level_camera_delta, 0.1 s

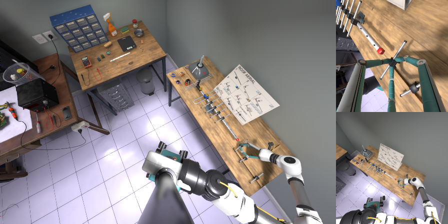R 570 972 97, -38 82 44, 49 58 -65, 16, tips 0 -10 197, 15 8 199, -14 7 199. Base. Camera 1035, -1 93 36, 100 1 0

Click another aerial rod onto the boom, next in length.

R529504528528483524503t500517494i466486485m534486484 B500500500
